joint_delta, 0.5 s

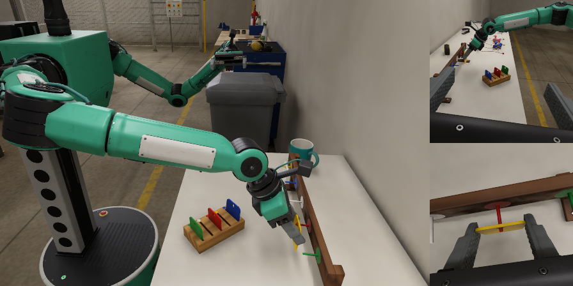R joints 100 52 -118 66 -85 40 16, 808 -507 102, 57 0 -82, -1 -100 -1, 54. L joints 48 21 -16 93 -71 77 -48, 632 83 323, -1 -100 -7, -100 1 -6, 110. Torso joints 625. Camera 665 -963 550, -7 88 -47, 100 8 0

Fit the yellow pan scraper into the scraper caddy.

R553603502649518512393494 L500500500499500500500500
